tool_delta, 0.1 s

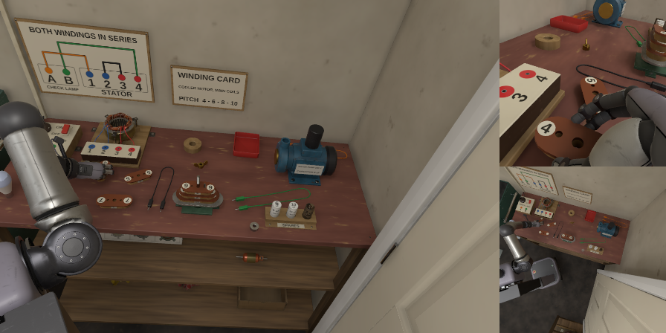R -396 877 803, 3 76 65, 100 0 -3, 33, tips 12 16 104, 20 63 105, 5 60 105, -9 34 51. Base. Camera 921, 8 71 70, 99 -12 0

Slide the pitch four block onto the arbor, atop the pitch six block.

R514554463482505520485t501516497i499489498m500494498r500500498
